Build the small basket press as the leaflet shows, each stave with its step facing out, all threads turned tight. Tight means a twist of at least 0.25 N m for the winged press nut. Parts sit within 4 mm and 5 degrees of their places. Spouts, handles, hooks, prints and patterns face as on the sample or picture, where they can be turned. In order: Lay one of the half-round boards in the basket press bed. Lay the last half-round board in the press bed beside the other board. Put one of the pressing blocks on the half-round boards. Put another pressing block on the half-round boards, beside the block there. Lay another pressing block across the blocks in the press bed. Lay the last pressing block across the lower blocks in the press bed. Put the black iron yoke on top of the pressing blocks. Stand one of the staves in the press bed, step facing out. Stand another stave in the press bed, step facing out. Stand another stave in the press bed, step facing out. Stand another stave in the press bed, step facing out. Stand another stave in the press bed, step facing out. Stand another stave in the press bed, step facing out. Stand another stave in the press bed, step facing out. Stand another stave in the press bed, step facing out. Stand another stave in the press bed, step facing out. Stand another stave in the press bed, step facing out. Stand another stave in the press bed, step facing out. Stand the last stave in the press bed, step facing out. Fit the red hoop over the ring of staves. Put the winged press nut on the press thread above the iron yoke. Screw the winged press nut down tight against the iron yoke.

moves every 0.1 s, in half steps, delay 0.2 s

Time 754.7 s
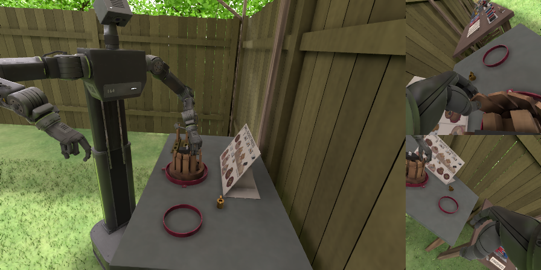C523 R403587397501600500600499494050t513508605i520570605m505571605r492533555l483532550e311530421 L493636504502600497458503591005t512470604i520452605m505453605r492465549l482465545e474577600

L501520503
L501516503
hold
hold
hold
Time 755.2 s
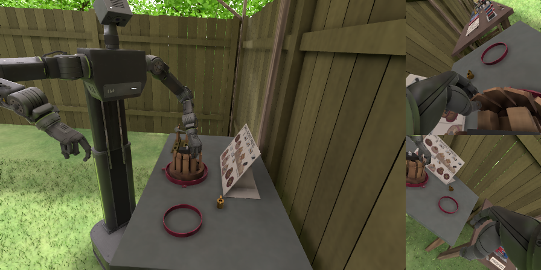C523 R403587397501600500600499494050t513508605i520570605m505571605r492533555l483532550e311530421 L493641504502600497458503591005t512470604i520452605m505453605r492465549l482465545e473579599

Lt501496499m500502499
Lt500499500i500501500m500501500
L500498500t500501500i500499500m500499500
L501496498t500501500i500498500m500498500
L500488500t500502500i500498500m500498500
L499476502t500499500i500501500m500501500
L499464502t500502500i500497500m500497500r500500501l500500501
L500452506498502499500t500505500i500494500m500493500r500502502
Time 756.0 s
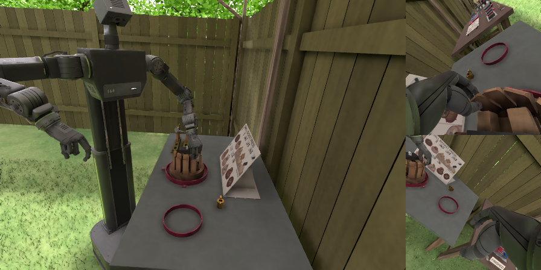C523 R403587397501600500600499494050t513508605i520570605m505571605r492533555l483532550e311530421 L493641504502600497458503591008t512472604i520451605m505451605r492465549l482465545e473579598

L502438522498512499500i500493500r500501504
L501432546499526502500r500501504l501502503
L500448580501548503500r500500504
L499470605501564503500r500500502
L501488610502564501500r500500501l500500501
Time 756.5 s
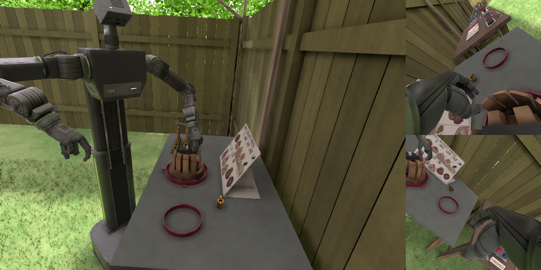C523 R403588397501600500600499494050t513508605i520570605m505571605r492533555l483532550e311530421 L493630507502600496464504593019t512476604i520444605m505445605r492466553l482466546e478570603

L505494601500556500500t500501500r500500501l500500501
L505498590500548500500l500500501
L506502587500548500500l500500501
L506506588501550498500l500500501
L505506590500554500500
